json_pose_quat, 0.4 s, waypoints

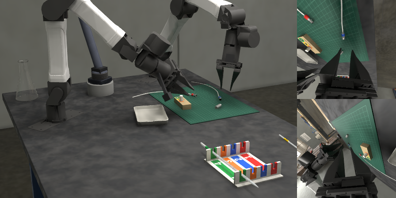R 418 -46 86, 39 74 -55, -57 -27 -78, 23. L 460 144 54, 0 -30 -95, 92 36 -12, 30. Camera 1194 -1382 581, -54 78 -32, 82 57 -2
{"right": {"position": [0.418, -0.046, 0.086], "rotation": [0.476, -0.798, 0.369, -0.022], "gripper": 0.023}, "left": {"position": [0.460, 0.144, 0.054], "rotation": [0.086, 0.549, 0.821, -0.128], "gripper": 0.030}}

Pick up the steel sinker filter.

{"right": {"position": [0.370, -0.006, 0.109], "rotation": [0.546, -0.821, 0.148, -0.081]}, "left": {"position": [0.465, 0.104, 0.047], "rotation": [0.123, 0.643, 0.742, -0.142]}}
